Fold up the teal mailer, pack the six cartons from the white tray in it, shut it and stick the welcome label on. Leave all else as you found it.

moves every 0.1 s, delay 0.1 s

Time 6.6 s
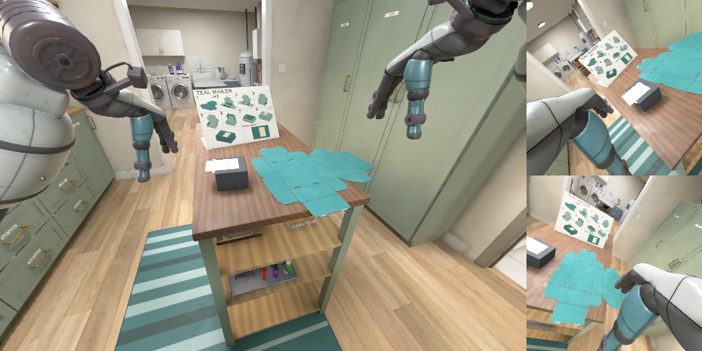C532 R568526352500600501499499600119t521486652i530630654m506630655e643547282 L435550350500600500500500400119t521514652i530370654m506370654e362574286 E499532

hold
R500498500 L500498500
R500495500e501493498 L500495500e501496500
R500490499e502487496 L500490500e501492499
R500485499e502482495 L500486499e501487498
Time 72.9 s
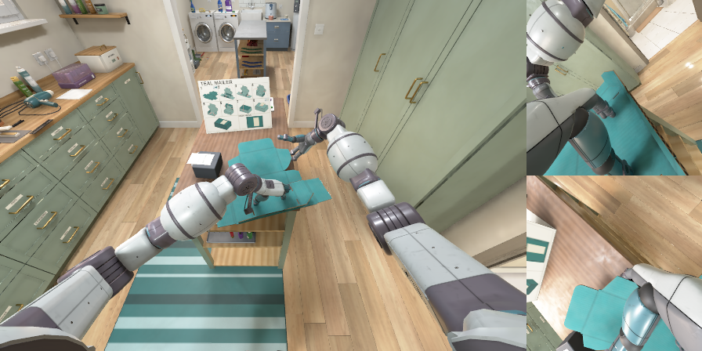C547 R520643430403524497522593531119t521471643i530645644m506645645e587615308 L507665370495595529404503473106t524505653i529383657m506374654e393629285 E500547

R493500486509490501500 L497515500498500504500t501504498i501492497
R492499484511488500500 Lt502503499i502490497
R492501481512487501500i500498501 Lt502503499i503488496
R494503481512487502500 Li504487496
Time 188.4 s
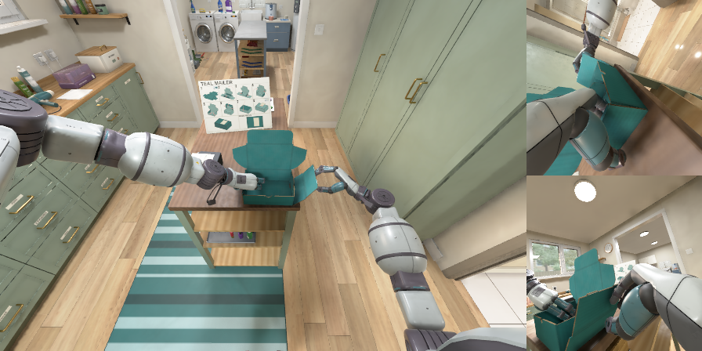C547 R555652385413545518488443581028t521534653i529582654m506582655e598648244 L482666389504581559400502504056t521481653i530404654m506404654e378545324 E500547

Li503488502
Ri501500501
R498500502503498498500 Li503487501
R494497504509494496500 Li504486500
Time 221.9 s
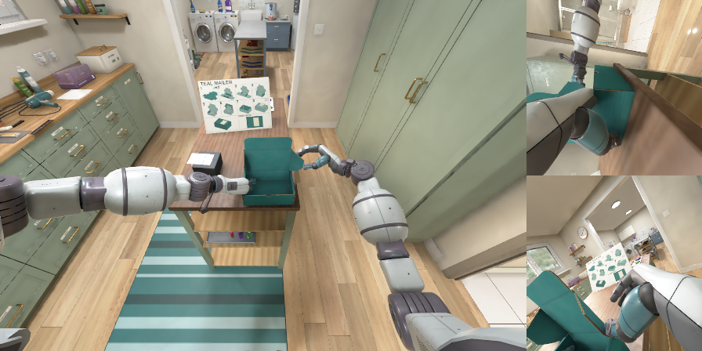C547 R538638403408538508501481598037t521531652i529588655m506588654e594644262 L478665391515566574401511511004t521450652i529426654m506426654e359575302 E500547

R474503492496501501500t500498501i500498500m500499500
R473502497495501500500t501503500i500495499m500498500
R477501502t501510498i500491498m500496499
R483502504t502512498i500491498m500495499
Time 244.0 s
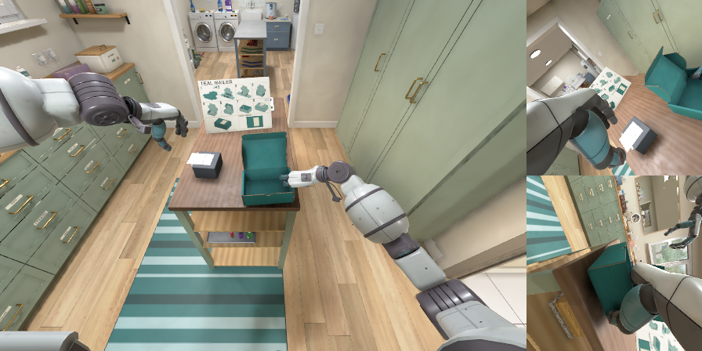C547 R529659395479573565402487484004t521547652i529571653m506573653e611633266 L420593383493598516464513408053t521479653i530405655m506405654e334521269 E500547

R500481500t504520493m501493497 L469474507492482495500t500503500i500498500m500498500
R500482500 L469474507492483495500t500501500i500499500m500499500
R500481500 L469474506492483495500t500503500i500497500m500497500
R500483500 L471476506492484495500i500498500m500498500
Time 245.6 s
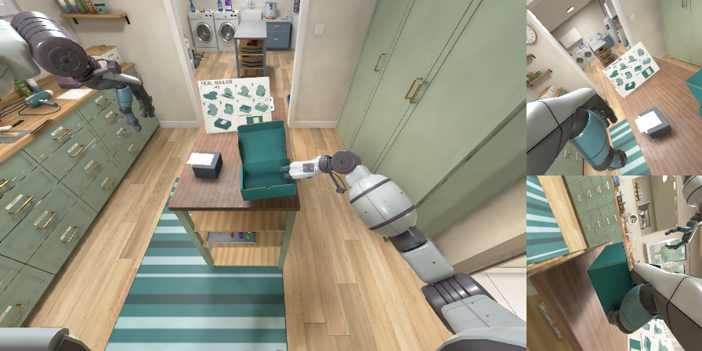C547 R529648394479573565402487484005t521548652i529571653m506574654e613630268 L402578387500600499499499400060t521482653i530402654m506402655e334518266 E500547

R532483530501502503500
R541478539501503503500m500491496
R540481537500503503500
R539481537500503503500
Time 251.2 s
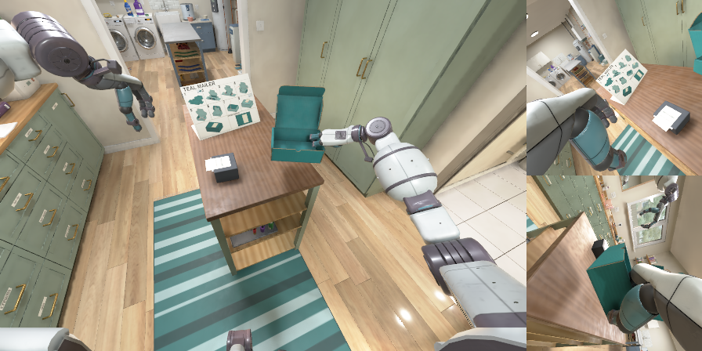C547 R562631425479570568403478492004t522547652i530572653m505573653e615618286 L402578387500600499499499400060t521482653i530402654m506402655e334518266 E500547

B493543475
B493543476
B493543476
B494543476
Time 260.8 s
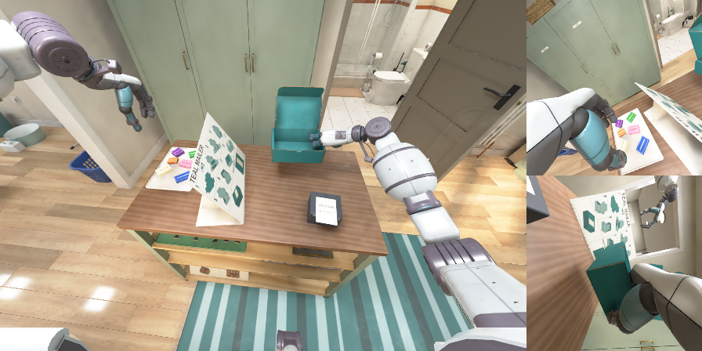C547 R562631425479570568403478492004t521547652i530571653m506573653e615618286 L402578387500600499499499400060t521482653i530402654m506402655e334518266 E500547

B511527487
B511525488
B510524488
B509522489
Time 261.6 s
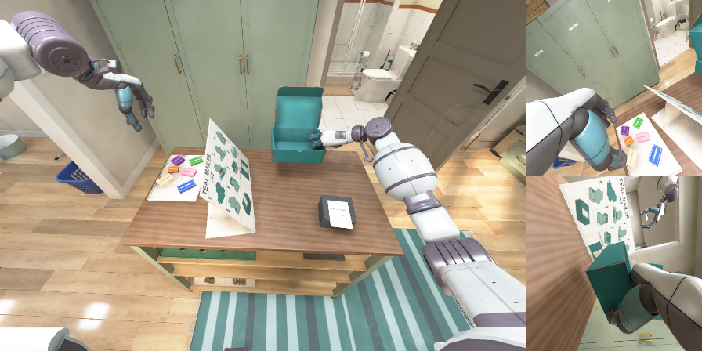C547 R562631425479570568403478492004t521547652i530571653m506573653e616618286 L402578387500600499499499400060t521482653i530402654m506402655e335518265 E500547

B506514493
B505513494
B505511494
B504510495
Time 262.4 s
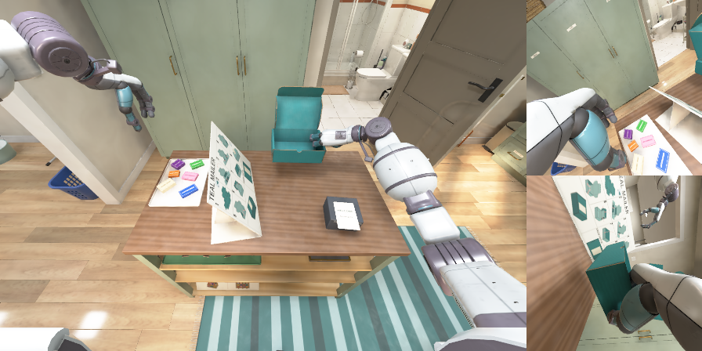C547 R562631425479570568403478492004t521547652i530571653m506573653e615618286 L402578387500600499499499400060t521482653i530402654m506402655e334518266 E500547

hold
hold
R503516496
R505532493
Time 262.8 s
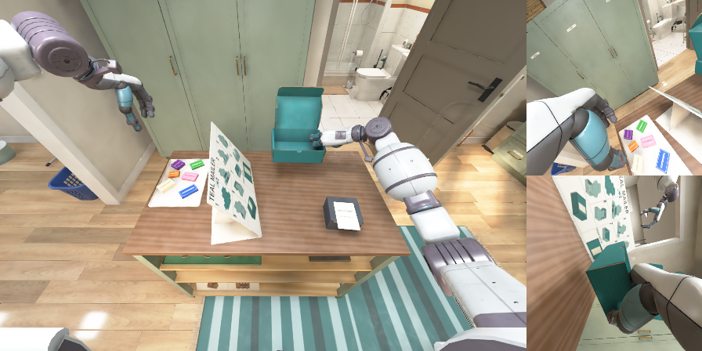C547 R562633425479570568403478492004t521547652i530571653m506573653e615619285 L402578387500600499499499400060t521482653i530402654m506402655e334518266 E500547

R506543490499501500500
R507540492499501499500
R507539491
R506538491
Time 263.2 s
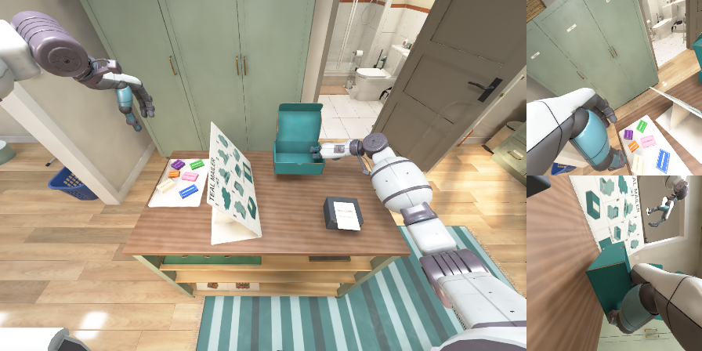C547 R565650421480571567402479493004t521547652i530571653m506573653e613624280 L402578387500600499499499400060t521482653i530402654m506402655e334518266 E500547

R504531494
R502523497
R501517499
R500515499t504517494i499488495m500493497
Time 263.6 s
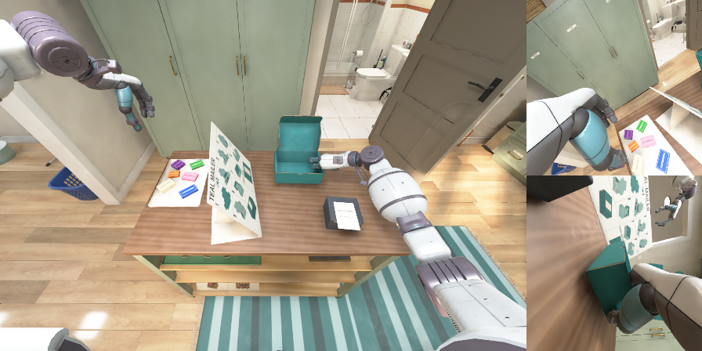C547 R566661419480571567402479493004t521547652i530571653m506573653e611627277 L402578387500600499499499400060t521482653i530402654m506402655e334518266 E500547

R500509500t504511497i499492497m500495498
R500502500t502507498i499495498m500497499
Rt501503499i500498499m500499499
R500498499t500501500i501500500m501500500
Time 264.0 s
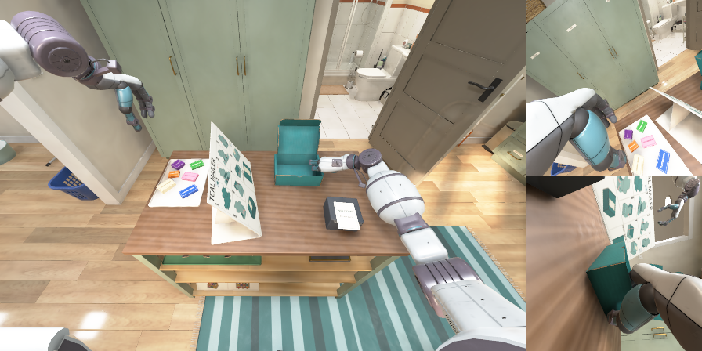C547 R566663419480571567402479493006t521546652i529571653m506573654e610627277 L402578387500600499499499400060t521482653i530402654m506402655e334518266 E500547

Rt500500499i501500500m500500499
R500497499499500499500t500501500
R499490491499499498500t500500499
R498481483500498496500t500499500i500501500m500501500
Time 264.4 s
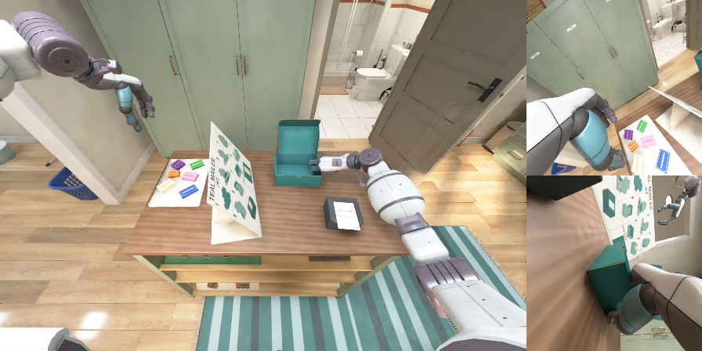C547 R566661418481572566402481493008t521545653i530572654m506574653e612627276 L402578387500600499499499400060t521482653i530402654m506402655e334518266 E500547

R498478477500498496500t500494500i500506500m500506500
R499476476499498496500t500496500i500505500m500504501 L500501499t500499500i500501500m500501500
R501471473497498498500t500493500i500507500m500506500 L500509499
R505468473495499500500t500496501i500504501m500502501 L500519499
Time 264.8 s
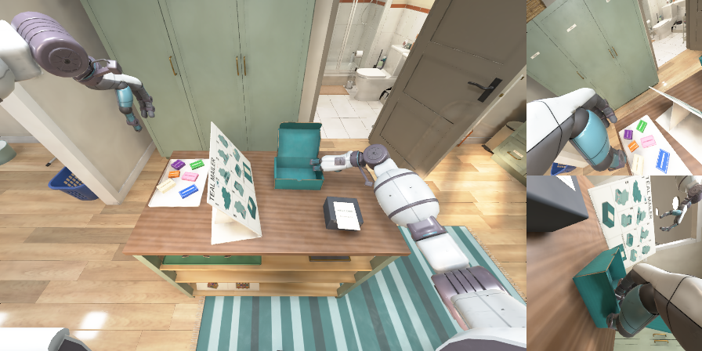C547 R566653409484574566401486491017t521540652i530577654m506579654e618625272 L402579387500600499499499400059t521482653i530402654m506402655e334518267 E500547

R508473478492501504500t500494501i500506501m500505501e521487490 L501530498500496500500t500499500m500501500
R510482485490503507500m500503501 L501537498500492500500t500498500i500501500m500501500
R511492494489504510500t501494500i500506500m500506500 L502544498500489500500t500496500i500502500
R511499500489506513500t501499500i500501500m500501500 L502546498500486500500t500499500i500501500m500501500e503507511
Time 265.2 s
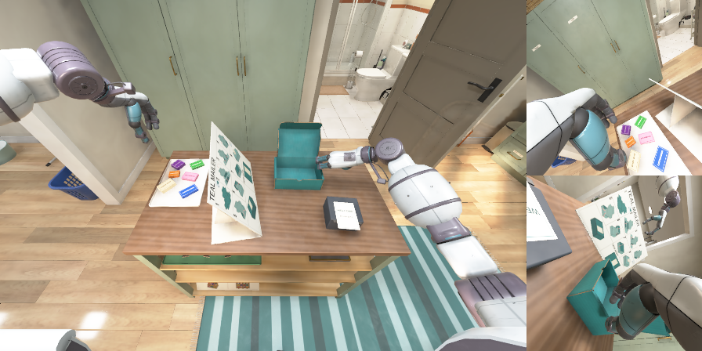C547 R570643400480580556403477497030t521533653i530584655m506584655e627621267 L403594386501600499508498400056t521480654i530404655m506403655e334522269 E500547

R510502504489507514500t500496500i500503500m500504500 L502546498500484500500t500498500i500502500m500501500e506505516
R511502504489507514500t500498500m500502500 L502545498501483501500m500502500e507505518
R512502503489507513500t500494500i500505500m500505500 L502546497501483501500t500497500i500502500m500501500
R512502502489507513500t500498500i500502500m500501500 L503546498500483500500t500500499i500501500m500501500
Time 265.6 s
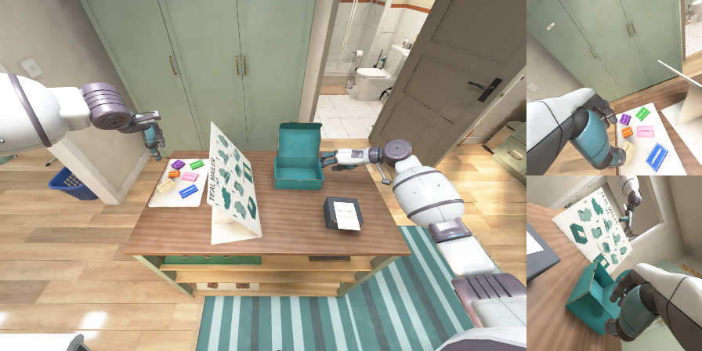C547 R573644401469583547408461509036t521530653i530587655m506587655e625622267 L403611385501600499529499404053t521478654i530405655m506405654e336524274 E500547

R511503502489507513500t500496500i499504500m500504500 L503547498500482500500t500501500
R511503502489507513500t500498500i499502500m500502500 L504547499500483501500t500501500e515511529
R511503503489507513500t500495500i500505500m500505500 L505546499500485501500e516511529
R512503502489507514500t500498500i500501500m500501500 L505545499500487501500
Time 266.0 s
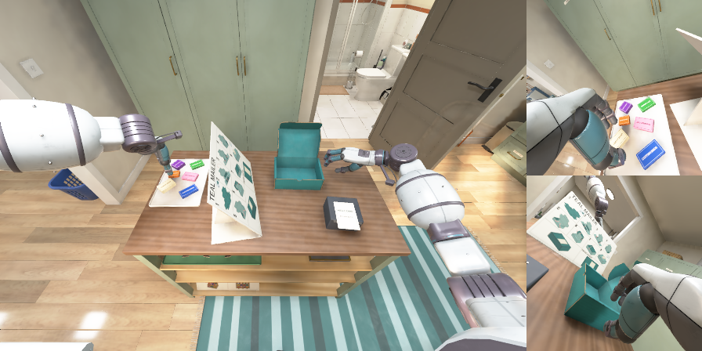C547 R578645402456582536421446528045t521526653i530591655m506592655e623623268 L405633384501600499554498416052t521479653i530406655m506405654e343530287 E500547

R511504502488507514500t500496500i500504500m500504500 L505544498500489501500e511526520
R511503502489507513500t500498500i500502500m500502500 L505540498501492500500e509528515
R510502502489507513500t500495500i500505500m500505500 L505532499
R510504501490507512500t500493500i500507500m500507500 L504525499
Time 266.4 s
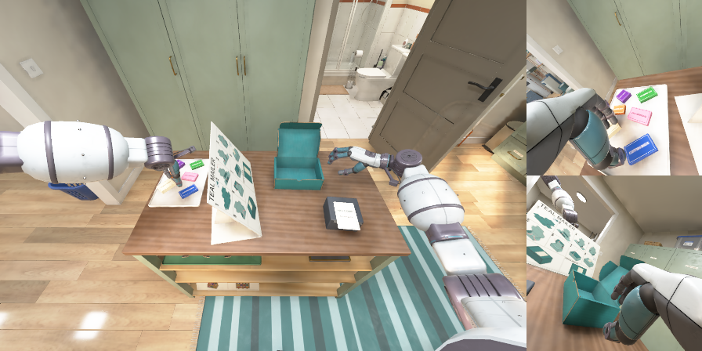C547 R582646402443577527436437545052t521522653i530595655m506595655e621625268 L407650383502600499564499423052t521478653i530406655m506405654e347540294 E500547

R507502501494504508500t500490500i500510500m500510500 L503514500
Rt500489500i500511500m500511500
Rt501491500i500508500
Ri500504500
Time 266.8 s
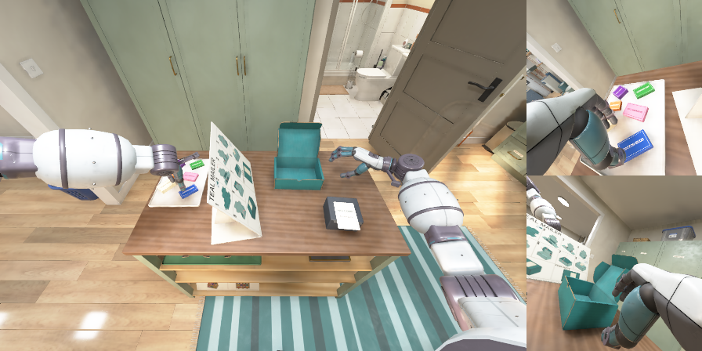C547 R583646402438574525443435550076t521511653i530607655m505607655e620625268 L408653383501600500563499423052t521478653i530406655m506405654e348542295 E500547

Rm500501500
hold
Rt500499500 L500499499
R500499500 L499498498
hold
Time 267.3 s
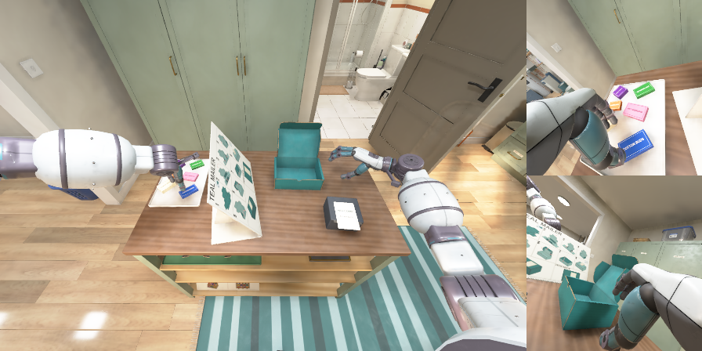C547 R583647402438575525442435550080t522508653i530608655m505608655e620625268 L408653383501600500563499423052t521478653i530406655m506405654e348542295 E500547

hold
hold
hold
L510510502t500499500m500501500
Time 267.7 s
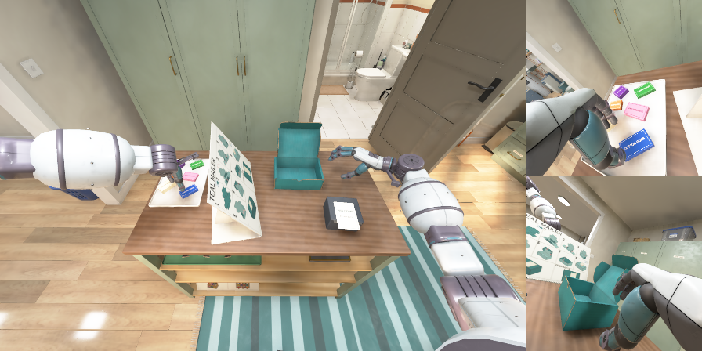C547 R583646402438575525442435550080t522508653i530608655m505608655e620625268 L408653383501600500563499423052t521478653i530406655m506405654e347542295 E500547

L519520503500501501500
L520525503499502501500
L514521503e512508514
L506517502e508506509
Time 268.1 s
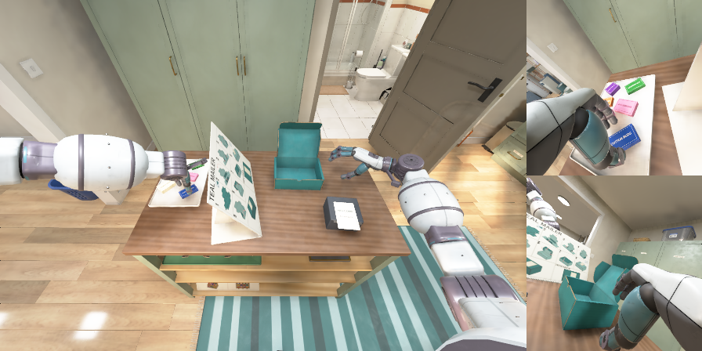C547 R583646402438575525442435550080t522508653i530608655m505608655e620625268 L414660383501600499562499422051t521478653i530406655m506406654e352545300 E500547

L502515500e505506505
L500510499
hold
hold
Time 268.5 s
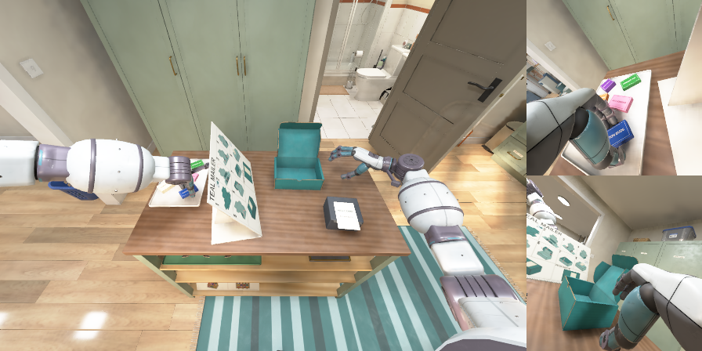C547 R583646402438575525442435550080t522508653i530608655m505608655e620625268 L415665384501600499562499422051t521478653i530406655m506406654e355548303 E500547

hold
L500501500502500501500t500498500i500502500m500502500
L500502500503500502500i500501500m500501500
L500502499t500494500i500503500m500502500
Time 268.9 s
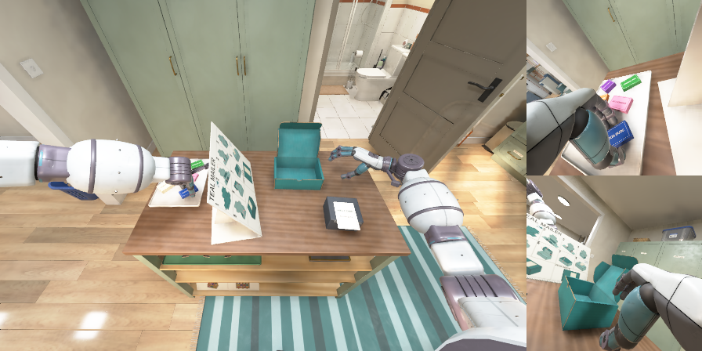C547 R583646402438575525442435550080t522508653i530608655m505608655e620625268 L415666384499600501562501422049t521476653i530407655m506407654e355548303 E500547

L500501499501500501500t500498500m500502500
L500501500t500495500i500506500m500506500
Lt500493500i500508500m500509500
Lt500491500i500510500m500510500
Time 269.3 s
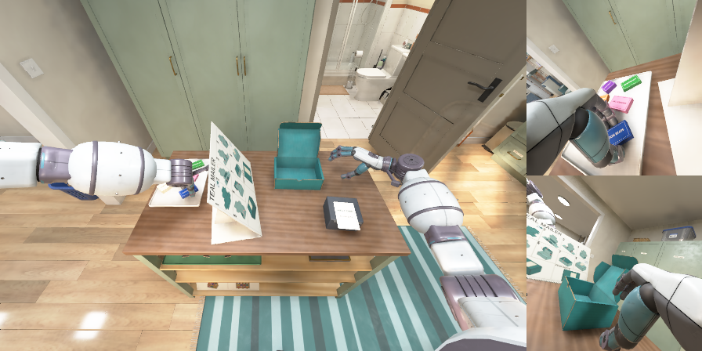C547 R583646402438575525442435550080t522508653i530608655m505608655e620625269 L415666384499600502562502422039t521472653i530413655m506413654e355549303 E500547

Lt501496499i500501499m500500499
Lt501492498i500502499m500499499
Lt501488497i500504499m500500499
Li500506499m500503499
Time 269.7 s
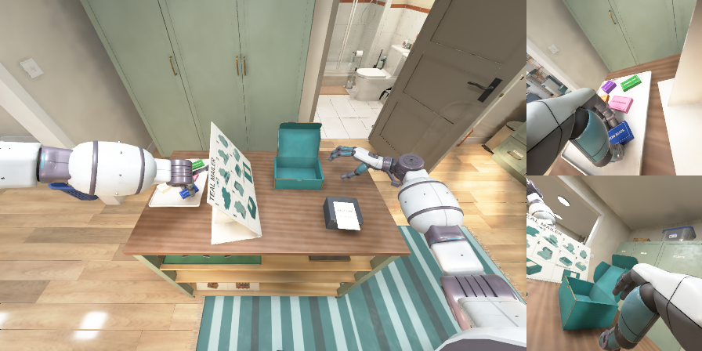C547 R583646402438575525442435550080t522508653i530608655m505608655e620625268 L415666384499600502562502422036t521470653i530413654m506413654e355549303 E500547

Lt501489498i500508498m500505499
hold
hold
R498502501495503502500t500498500i500502500m500502500 L499495500
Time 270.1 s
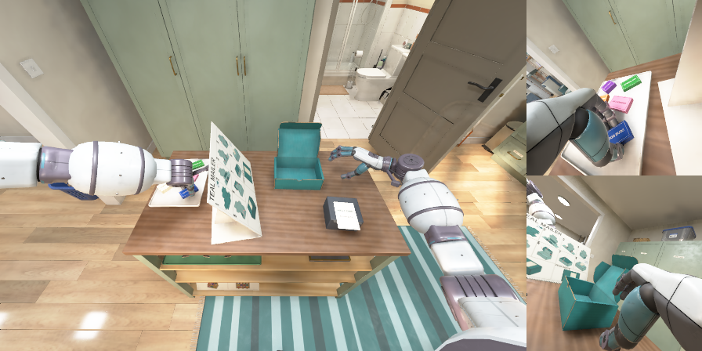C547 R583646402438575525442435550080t522508653i530608655m505608655e620625268 L415666384499600502562502422035t521469653i530414654m506414654e355549303 E500547

R497504502491505504500 L499488500
R497505501490505505500t500495500i500505500m500505500 L497477500
R497505501491505505500t500498500i500501500m500501500 L495468500e490483490
R497506501491505505500t500496500i500504500m500504500 L491458500e487477485
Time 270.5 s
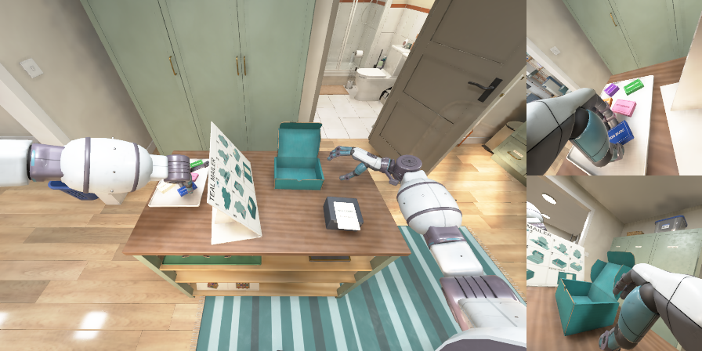C547 R582648402435573520450439562088t522504653i530612655m505612655e620626268 L414657384499600502562503422035t521470653i530414654m506414654e352545300 E500547

R497506501490505505500t500498500i500502500m500502500 L489450500e485475481
R497504501490506505500t500495500i500505500m500505500 L488445501500501500500e484475479
R497506500490506505500t500498500i500502500m500502500 L491446502499503500500e486477480
R497507500491505505500t500496500i500504500m500504500 L496446503499503500500e489479483
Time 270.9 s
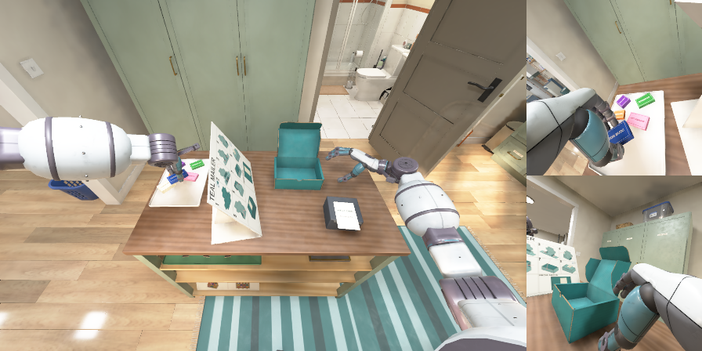C547 R580651402431571514460446574095t521500653i530616655m505616655e620626267 L410636384499600502560503420035t521470653i530414654m506414654e346535292 E500547

R497504502491505505500t500498500i500502500m500502500 L500442505500503500500e492478485
R497507501490505505500t500495500i500505500m500505500 L506445504499504500500e495479490
R497508501490505505500t500498500i500502500m500502500 L511447505499505500500e499480495
R497505501491505504500t500496500i500504500m500505500 L518447506500505500500e503480501
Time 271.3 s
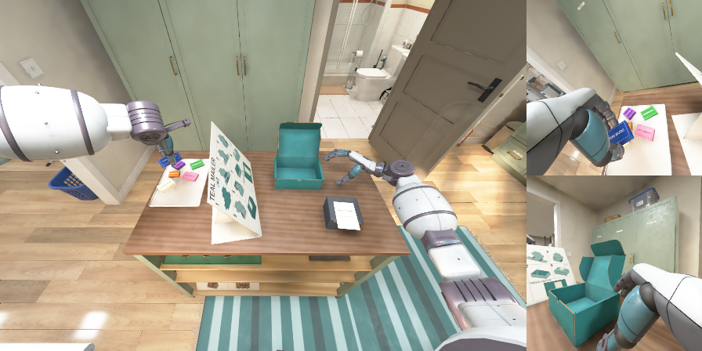C547 R579653403426567510469454583104t521496653i530620655m505620655e620627266 L411613386499600502556502417035t521470653i530414654m506414654e343527288 E500547

R497504502491506504500t500498500i500502500m500502500 L524448506500505500500e506480505
R497507501490506505500t500495500i500505500m501505500 L530454505499505500500e511480512
R498505501491506505500t500498500i500501500m501502500 L536458506499505500500e515479516
R498504501491505505500t500496499i500504499m500505499 L543463507500506500500e519479520
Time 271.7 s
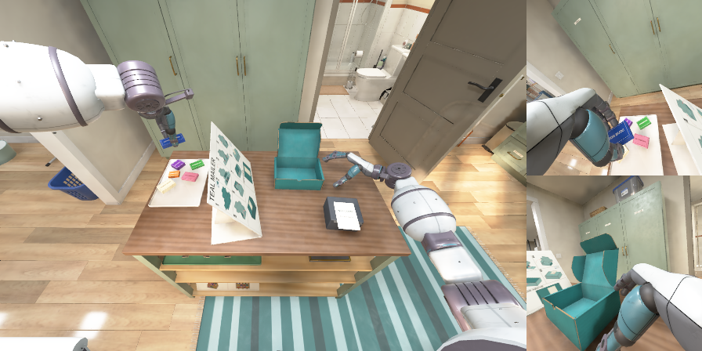C547 R578654403423563507478463590112t521492653i530625655m506623655e621627265 L421595388499600502550503414035t521470653i530414654m506414654e346520289 E500547

R497505501490505505500i500502500m500503500 L547470506500506500500e523481524
R496507501490505505500t500495499i500506499m500506500 L551478505500506500500e526483527
R497506501491505505500t500499500i499500500m500501500 L553485504499506500500e529486529
R497505502491506505500t500498500i500501500m500502500 L555491504500506500500e531488529
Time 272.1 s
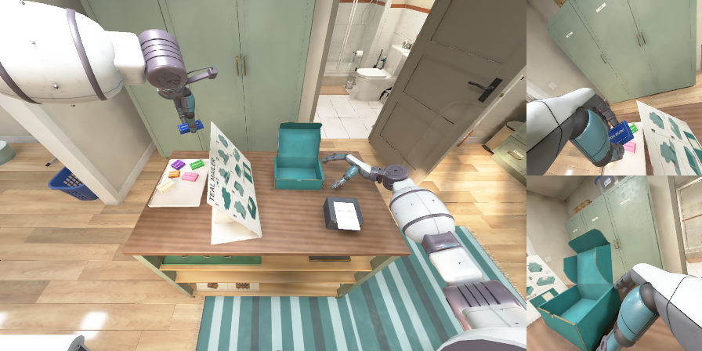C547 R576656403418557504488476596119t521487652i530628654m506629655e621626264 L444583390499600502542502409035t521470653i530414654m506414654e358511302 E500547

R497505501490506505500m500500499 L556499503500506500500e533492530
R497506500490505505500t500496499i500507498m500504499 L555506502500506500500e534496530
R497506501491505505500t500499500i500503499m500501500 L554511501500506499500e535499529
R497506501491505505500t500496498i500505498m500504499 L554515501500506499500e536502528
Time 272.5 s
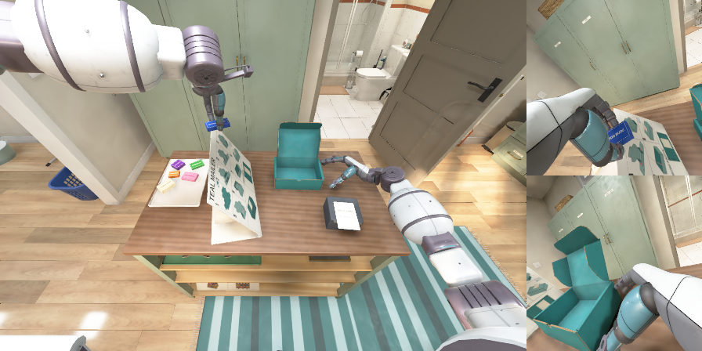C547 R574659404414551503497490599119t521485652i530630653m506631654e622626264 L467585391499600502534502406035t521470653i530414654m506414654e373508315 E500547

R496506500491505504500t500499499i500502499m500502499 L553519501500505499500e537505528
R494505500493504503500t500495497i500506497m500505497 L551523500501505500500e537509527
R492504500496502502500t501500500i500499500m500499500 L549527500501505500500e537512525
R489503501t501498499i500502499m500502499 L547529499500505500500e537514523
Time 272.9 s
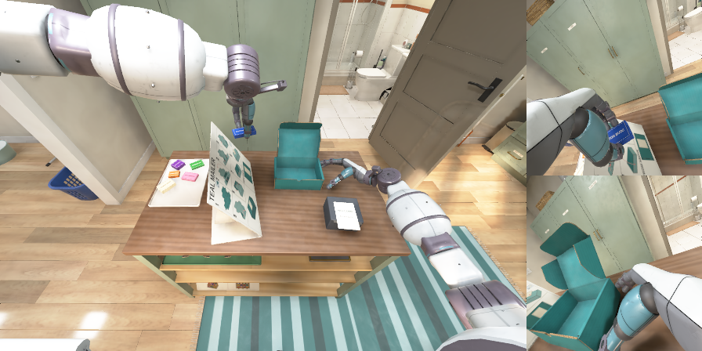C547 R572661404412547502503500600119t521481649i530634651m506634652e622626264 L488594390499600502527502404035t521470653i530414654m506414654e389511326 E500547

R488503501t500501501i500498501m500499501 L546531500500505499500e537515522
R487505500t500497499i500503498m500503499 L544535499500505499500e537519521
R486503500t500495496i500508495m500506496 L542536501501504500500e537522519
R482500501t500490494i500515491m500509494 L540536503501503500500e537523517
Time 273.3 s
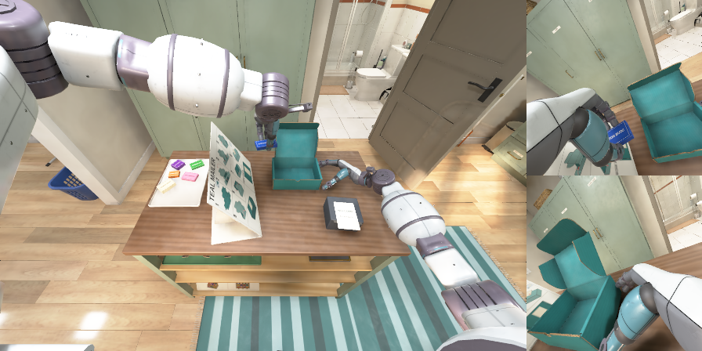C547 R567662404412547502503500600119t521482650i530634651m506635652e621627264 L505606390500600501521501402035t521470653i530414654m506414654e401517333 E500547

R480501500t500495497i500501499m500499500 L538540505501503499500e537525515
R487503499t499500500i500498501m500500501 L535544508e536529514
R496499501t500500499i500497501m500501499 L532543513e536529512
R502498501t500499499m500504498 L528545518e535531509
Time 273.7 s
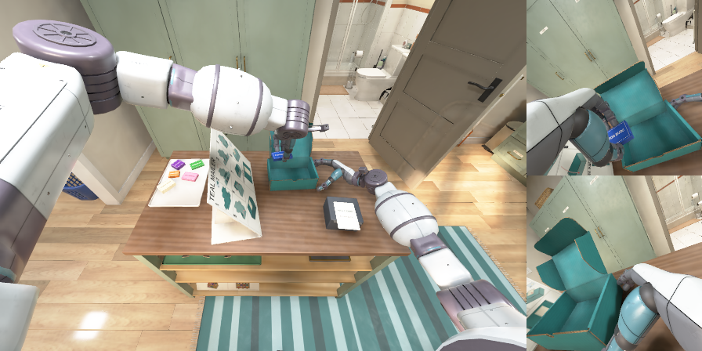C547 R561662404412547503503500600119t521476646i530640648m506639649e619628264 L522625393500600502518502402035t521470653i530414654m506414654e421530341 E500547

Rt500502501i500498501m500498501 L523545522e532532507
R503498500t500501501i500499501m500499501 L516539524501500500500t500489498e526529504
Rt500505502i500497502m500497501 L510533523e520524503
R501499500t500502501i500499501m500498501 L504518515
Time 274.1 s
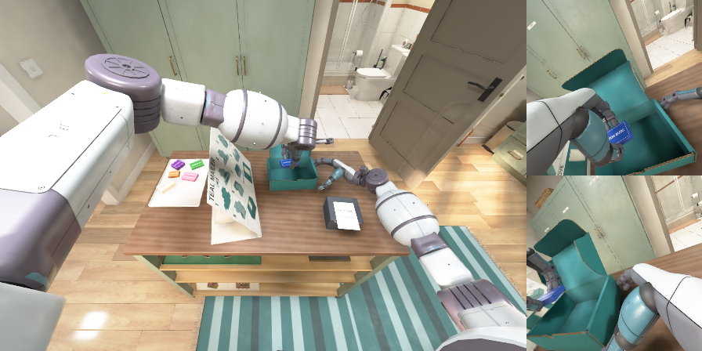C547 R562662404412547502503500600119t521477646i530639648m506639649e619628264 L530640401499600501518502402035t521470653i530414654m506414654e430539342 E500547

Rt500501500i500499500m500499500 L500506506
Rt500504501i500497501m500498501 L499499501
Rt500500501i500499501m500500501
Rt500501500i500499500m500499500
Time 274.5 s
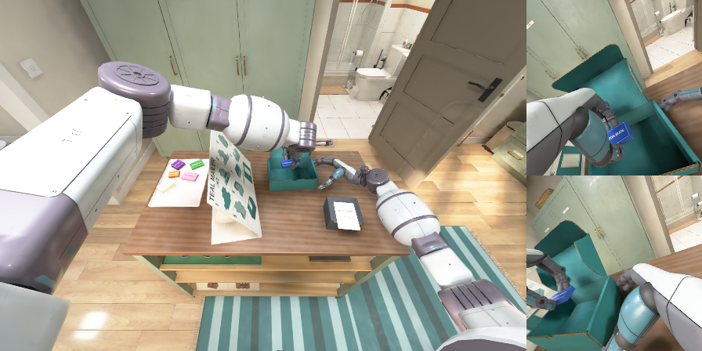C547 R562661404412547502503500600119t521481648i530637649m506637650e620628264 L531643404500600502518502402035t521470653i530414654m506414654e434543343 E500547

Rt500505502i500496502m500498501
Rt500499500i501500500m500501500 L500500501
Rt500498500i500501500m500501500 L500500501
R500500500
